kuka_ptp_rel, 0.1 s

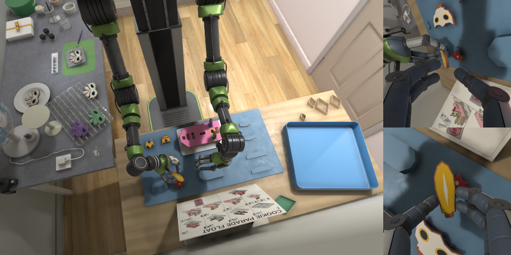R joints 0 29 66 53 -100 48, 679 -81 80, 36 38 -85, 63 -77 -8, 22, tips 0 -20 145, 12 20 147, -12 18 146. L joints -4 34 71 12 -90 -101, 684 44 152, -3 -78 -63, 38 57 -73, 20, tips 0 19 146, 12 -18 147, -12 -18 147. Torso joints 703. Base. Camera 904 -37 1172, -38 8 -92, 23 97 -1

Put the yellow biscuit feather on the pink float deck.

R: PTP_REL {A1 -0.15, A2 -1.08, A3 0.60, A4 2.57, A5 0.83, A6 -2.86}
R: GRIP(7.5)
